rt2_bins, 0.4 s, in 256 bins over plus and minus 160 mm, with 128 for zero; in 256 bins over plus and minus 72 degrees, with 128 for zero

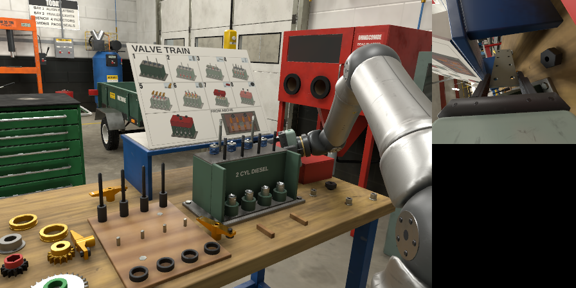R 650 -274 80, 61 74 -30, -23 -19 -95, 58. Base. Camera -55 367 366, 80 -54 -26, -55 -83 4

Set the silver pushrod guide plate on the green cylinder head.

0 126 136 134 125 131 141 144 128 128 128
